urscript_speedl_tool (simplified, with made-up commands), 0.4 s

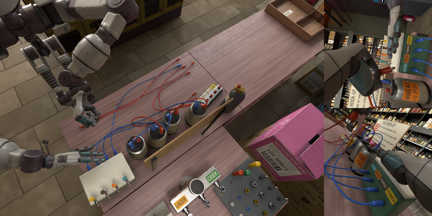R -354 1034 139, 47 88 -1, 88 -47 3, 36, tips 73 128 92, 38 178 119, 6 190 126. L -286 895 312, 75 57 -33, 13 36 92, 0, tips 25 -48 133, 28 -64 135, 9 -56 79. Base. Camera 1184, 4 91 40, 100 -4 0

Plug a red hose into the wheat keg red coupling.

right: speedl(in_tool([0.000, 0.000, 0.000, 0.00, 0.00, 0.00]), a=5)
right: rq_move(179)
right: set_thumb([0.000, 0.000, 0.000])
right: set_index([0.000, 0.000, 0.000])
right: set_middle([0.000, 0.000, 0.000])
left: speedl(in_tool([-0.128, -0.078, 0.088, 0.36, -0.42, 0.41]), a=5)
left: rq_move(255)
left: set_thumb([0.000, 0.000, 0.000])
left: set_index([0.000, 0.000, 0.000])
left: set_middle([0.000, 0.000, 0.000])
set_base([0.000, 0.000, 0.000])
